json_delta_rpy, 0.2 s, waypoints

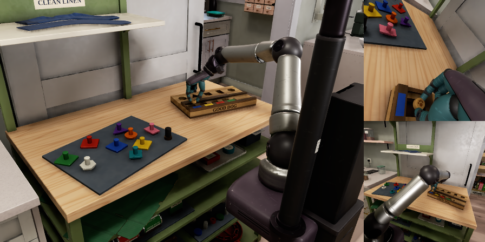R 626 -152 73, 3 4 -100, 60 80 5, 7, tips 16 31 124, 16 62 125, 7 45 63, -10 42 56, -22 42 51. Base. Camera -322 758 625, 67 -59 -45, -66 -75 2

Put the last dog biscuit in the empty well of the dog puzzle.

{"arm": {"position": {"x": 0.4, "y": 0.4, "z": -8.3}, "grip": 0.00, "thumb": {"thumb_x": 0.5, "thumb_y": 12.9, "thumb_z": -3.9}, "index": {"index_x": 1.6, "index_y": -13.9, "index_z": -4.7}, "middle": {"middle_x": -0.1, "middle_y": -0.2, "middle_z": 0.2}, "ring": {"ring_x": -0.5, "ring_y": -0.4, "ring_z": 0.4}, "little": {"little_x": 0.7, "little_y": -0.8, "little_z": 0.8}}}
